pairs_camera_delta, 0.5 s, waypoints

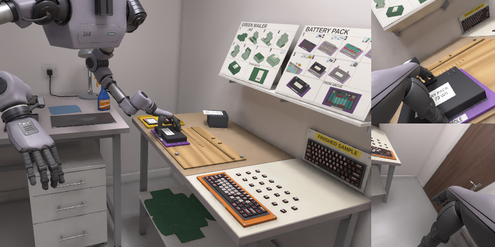R -350 121 764, -6 95 32, 82 23 -53, 96, tips 15 -12 123, 26 105 124, 5 106 125, -16 106 122, -40 102 103. L -83 40 1589, 20 94 27, -89 29 -34, 94, tips 15 7 125, 26 -103 125, 5 -102 125, -16 -102 122, -38 -95 107. Base. Camera 593, 6 -95 -32

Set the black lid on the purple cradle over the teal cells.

R: position x=+0 y=+0 z=+0 thumb thumb_x=+0 thumb_y=+0 thumb_z=+0 | L: position x=+0 y=+0 z=+0 rotation rx=-0.1 ry=-0.1 rz=+0.1 grip=+2 thumb thumb_x=+0 thumb_y=+3 thumb_z=-1 index index_x=+0 index_y=-3 index_z=+0 middle middle_x=+0 middle_y=-4 middle_z=+1 ring ring_x=+0 ring_y=-3 ring_z=+0 little little_x=-1 little_y=-3 little_z=-1 | base forward=+0 left=+0 turn_left=+0.0
